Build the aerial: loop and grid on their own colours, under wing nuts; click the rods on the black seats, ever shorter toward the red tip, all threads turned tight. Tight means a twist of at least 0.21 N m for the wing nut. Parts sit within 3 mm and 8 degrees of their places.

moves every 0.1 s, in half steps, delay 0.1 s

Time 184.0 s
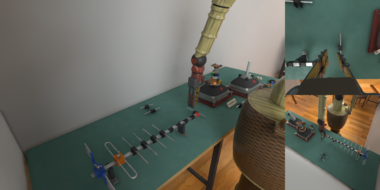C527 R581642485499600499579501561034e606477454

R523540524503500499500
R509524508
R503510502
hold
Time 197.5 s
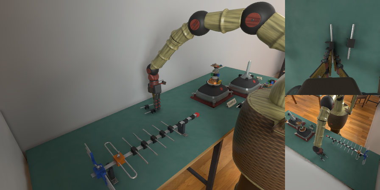C527 R521661509508599488447514584004e572519465

R503464499
R504454500500502500500
R507452500500504500500
R512458503500514500500
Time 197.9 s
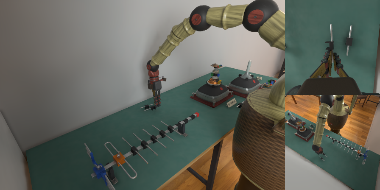C527 R522653509508599488448514585004e574512464

R520468505500524500500
R526482507499532502500
R528492508499536502500
R531496507504536500500
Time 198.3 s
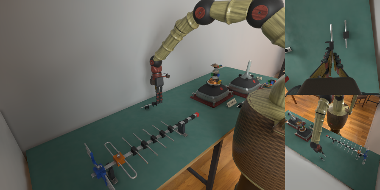C527 R526649511504599487469514594004e578507465

R529496506511534502500
R527494502518532504500
R527494502522528502500
R524496503525526501500
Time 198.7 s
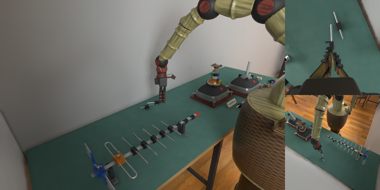C527 R532649512500600499492502600004e581501462

R521496504525526501500
R521498501522524499500
R518496502520522498500
R515496502518520497500
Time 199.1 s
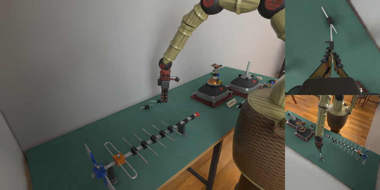C527 R536649513502599515511484598004e582497457

R513496501518518497500
R515498502518518497500
R515496502516518496500
R516496500518520494500
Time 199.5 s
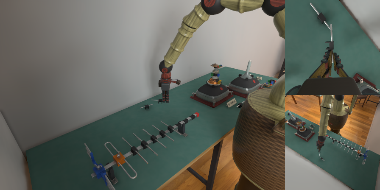C527 R539649513507596528523471593004e581498453

R518498502518522494500
R518500502520524494500
R515496502522526490500
R513496501525526490500
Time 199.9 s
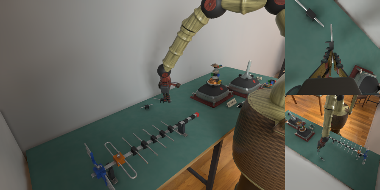C527 R542649514518590539536456582004e579502448

R510500499526524488500
R507500497527518483500
R502500497529512483500
R500500496532506482500
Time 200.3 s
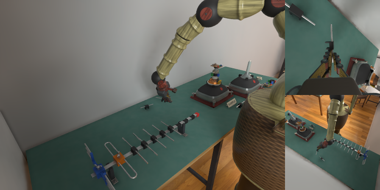C527 R543650514534577553541437566004e572511443

R503500495531502479500
R503502495531500479500
R502504497531500479500
R502510497530500481500
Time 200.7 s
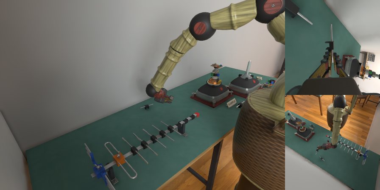C527 R543651514545557569530418548004e565524438

R502516497528500482500
R504520498519500488500
R503520499510500495500
R503520499
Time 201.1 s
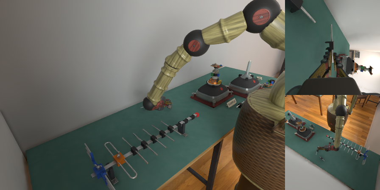C527 R542655513550541576522409535004e561538435

R505520499
R503516499500498500500
R503512499
hold
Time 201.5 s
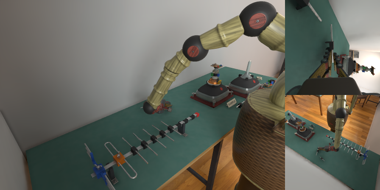C527 R543660513550541577522409534004e560543436

R503500499
hold
hold
hold
R503496499500500500510
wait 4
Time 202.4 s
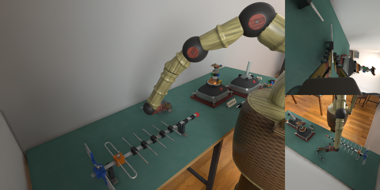C527 R543660513550541577522409535005e560543436

hold
hold
hold
R502496497
R499494495
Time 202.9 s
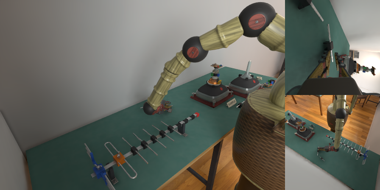C527 R543660513550541577522409535016e560543435

R494490487
R489484479
R489484477
R492486483
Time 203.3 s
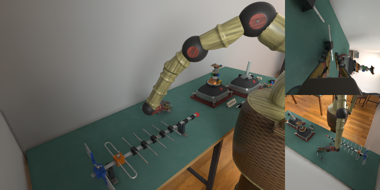C527 R541658510550541577522409535016e559541433

R496486491499500502500
R499484497495500504500
R503480499489502507500
R504476500480502514500
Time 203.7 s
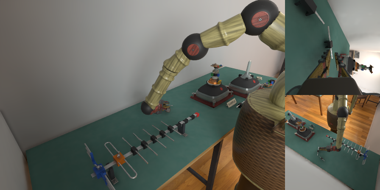C527 R539656508549544576523410537016e560536433

R501474498474500519518
R501474498470500519500
R502478501469500521500
R500484504469500521500
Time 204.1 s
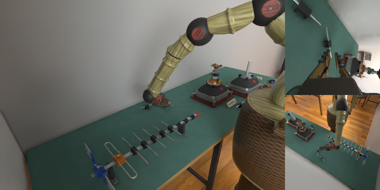C527 R539651508542564565534423554016e566519436

R500490507467500520500
R496494514467500520500
R496496518469502521500
R495496523468502522500
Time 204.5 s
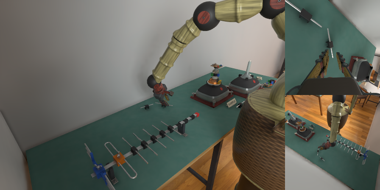C527 R538650510531583547544444570034e573508444

R495496523469500521500
R495496523470500519500
R496498521471500520500
R497498520472500518500
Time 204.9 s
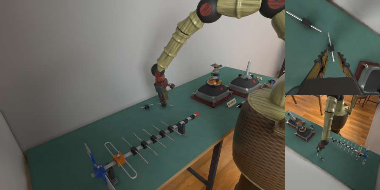C527 R536650515518595526551469580034e578504454

R498496518472500518500
R497496517472500518500
R500496512476498516500
R501498505484498511500
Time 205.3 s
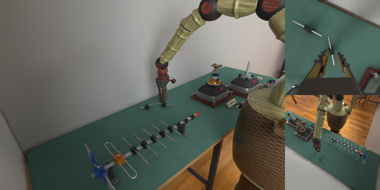C527 R535650519505600506554493584034e583505463

R501496503491500506500
hold
hold
hold
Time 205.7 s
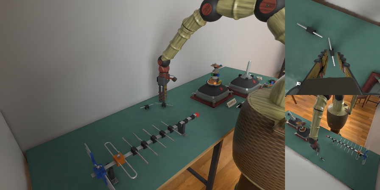C527 R535650520501600500554500584034e584505465

hold
R504502498500492500500
R505506496500484500500
R503508495500480500500
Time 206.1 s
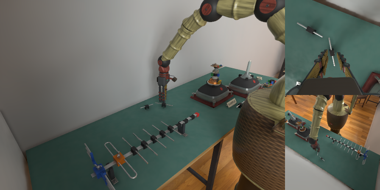C527 R535651520501600500550500586034e584506465

R503508495500480500500
R502516497
R504522498501496503475
R503518499
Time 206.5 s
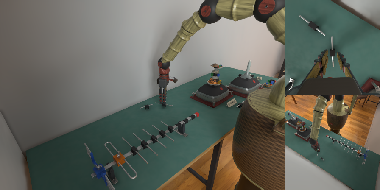C527 R535655519501600500541500591034e583509466

R503512499500500500500
hold
hold
hold
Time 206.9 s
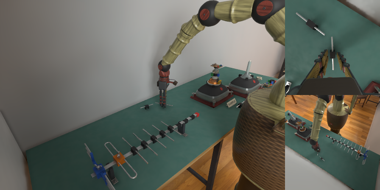C527 R535658519500600500540500591028e583510466

hold
hold
hold
R503488499
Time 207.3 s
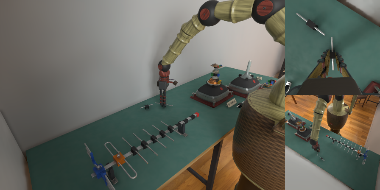C527 R535658519500600500540500591019e583510466

R504474498
R505448489500502500500
R506426475500504500500
R507414458500508500500
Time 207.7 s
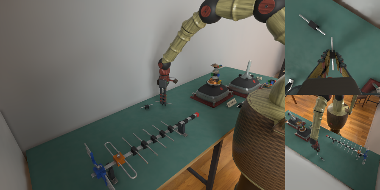C527 R535650518500600500541500591019e585501463

R511416436498512499500
R514428420498514499500
R515442411498516499500
R517466403498518499500
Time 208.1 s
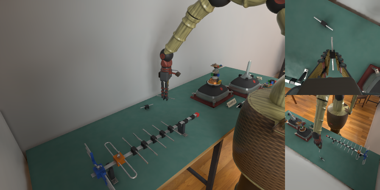C527 R537634503500600501549499587019e589484451

R516484397497520501500
R517494396497520501500
R517496396497520501500
R518498394498520499500
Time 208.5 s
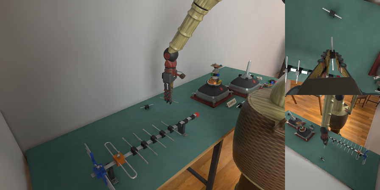C527 R541631481500600501562500579019e591476439

R516496393498520499500
R516496393497518501500
R517498396497518501500
R516504404497518501500
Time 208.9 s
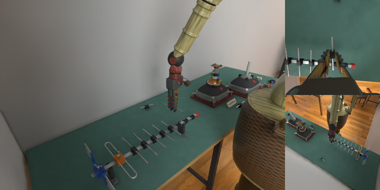C527 R544631457500600501573499569019e592471427

R513510417497516501500
R509516442497510501500
R505518468497506501500
R506514487
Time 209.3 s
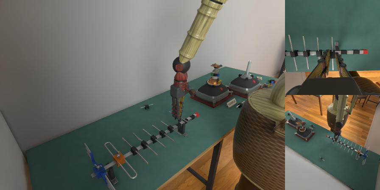C527 R546634442500600500579500561019e590471421

R505508496
R503500499
hold
hold
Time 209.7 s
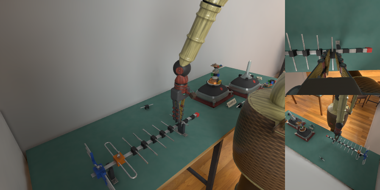C527 R547636441500600499580500560019e589472421

hold
hold
R500498500
hold
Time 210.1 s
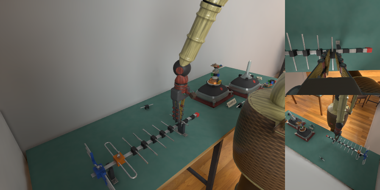C527 R546636441500600499580500560019e589472421

R502496501
hold
hold
R504504500
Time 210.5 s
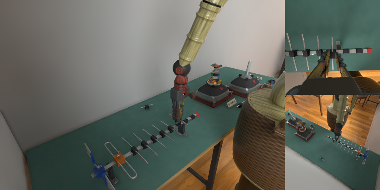C527 R546636441500600499580500560019e589472421

R505510499
R505512499
R503512499
R503514499
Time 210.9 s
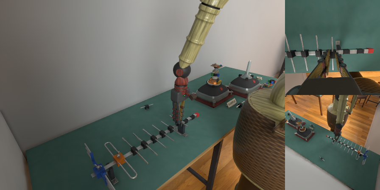C527 R547639441500600499580500560019e588475422

R503516499502502501500
R503518499
R503520499500500500500
R503520499
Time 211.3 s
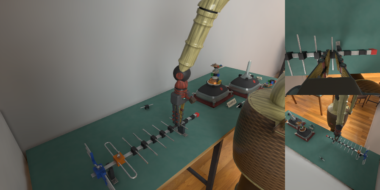C527 R547642441500600500580500560019e586477423

R503526499
hold
hold
R504518500
